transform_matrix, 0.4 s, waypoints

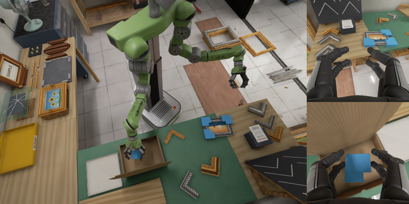R 376 -587 159, 40 -43 -81, -77 -64 -4, 65, tips 18 -40 146, 18 41 147, -18 41 146, -18 -41 147. L 580 283 173, 61 -59 -53, -70 -71 -1, 44, tips 18 30 147, 18 -30 147, -18 -30 147, -18 29 147. Base. Camera 598 -538 1162, -36 27 -89, 72 69 -8
right matrix: 0.501 -0.769 0.397 0.376 -0.642 -0.638 -0.425 -0.587 0.580 -0.042 -0.814 0.159; gripper: 0.065; thumb: 0.018 -0.040 0.146; index: 0.018 0.041 0.147; middle: -0.018 0.041 0.146; ring: -0.018 -0.041 0.147
left matrix: 0.374 -0.702 0.606 0.580 -0.377 -0.712 -0.592 0.283 0.847 -0.007 -0.531 0.173; gripper: 0.044; thumb: 0.018 0.030 0.147; index: 0.018 -0.030 0.147; middle: -0.018 -0.030 0.147; ring: -0.018 0.029 0.147
base: 0.000 0.000 0.000

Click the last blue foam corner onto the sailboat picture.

right matrix: 0.501 -0.769 0.397 0.376 -0.642 -0.638 -0.425 -0.587 0.580 -0.042 -0.813 0.159; thumb: 0.018 -0.041 0.146; index: 0.018 0.041 0.146; middle: -0.018 0.040 0.147; ring: -0.018 -0.039 0.147
left matrix: 0.374 -0.702 0.606 0.579 -0.377 -0.712 -0.592 0.283 0.847 -0.008 -0.531 0.173; ring: -0.018 0.030 0.147
base: 0.002 0.017 0.025
